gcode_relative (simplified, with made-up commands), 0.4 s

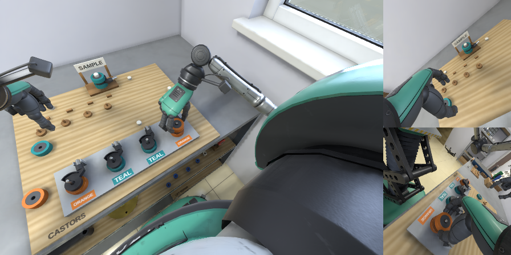R 363 -193 78, 0 1 -100, -19 98 1, 44, tips 15 16 125, 24 75 126, 7 75 126, -10 42 56, -22 42 51. L 517 108 157, 0 -1 -100, -100 0 0, 63, tips 15 -8 124, 24 -85 125, 7 -86 126, -10 -40 66, -21 -39 59. Base. Camera 116 -44 498, 41 -36 -84, -57 -82 7

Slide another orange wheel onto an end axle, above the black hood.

T1 G91 G1 X31.4 Y-28.7 Z20.4 A0.0 B0.0 C-6.3 S54.2
T1 M100 (thumb) -0.1 -6.1 0.2
T1 M100 (index) -0.6 8.2 0.1
T1 M100 (middle) 0.0 6.9 0.3
T1 M100 (ring) 0.2 0.4 1.2
T1 M100 (little) -0.4 -1.0 1.0
T2 G91 G1 X0.0 Y0.0 Z0.0 A0.0 B0.0 C0.0 S62.2
